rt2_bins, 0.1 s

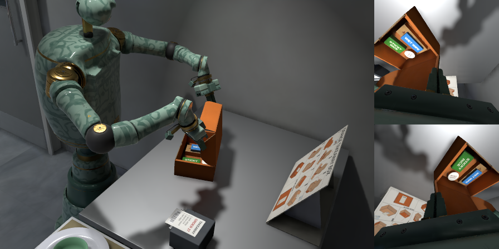R 564 -183 195, 38 29 -88, -68 73 -6, 2. L 566 127 191, 42 -31 -85, 67 74 6, 2. Base. Camera 675 -1262 980, -13 83 -54, 98 20 6

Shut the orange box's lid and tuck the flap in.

0 124 131 126 130 122 110 255 124 124 127 126 123 147 255 128 128 128
